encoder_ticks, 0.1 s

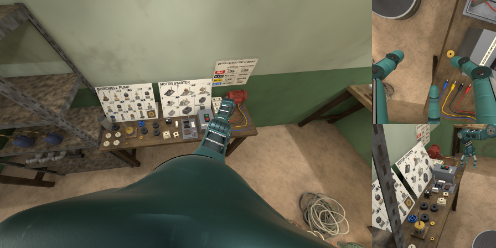R joints 16 49 28 -11 -115 -17, 516 -142 142, 0 0 -100, 100 0 0, 82, tips 0 -65 156, 36 21 157, -36 21 157. Torso joints 813. Base. Camera 97 11 912, 51 9 -85, 17 -99 0
2226,2601,2367,1922,738,1856,82,0,-65,156,36,21,157,-36,21,157,813,0,0,2048

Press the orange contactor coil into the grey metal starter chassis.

2226,2602,2365,1922,738,1856,51,0,-57,154,17,10,153,-17,10,153,813,0,0,2048
